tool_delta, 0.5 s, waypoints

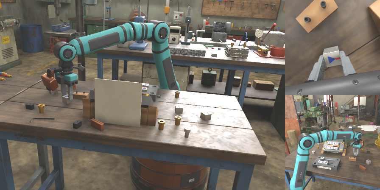R -347 481 1162, 0 100 0, 84 0 -54, 35. Base. Camera 524, 2 36 93, 100 -5 0

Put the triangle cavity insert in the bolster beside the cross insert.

R610536451500499542490
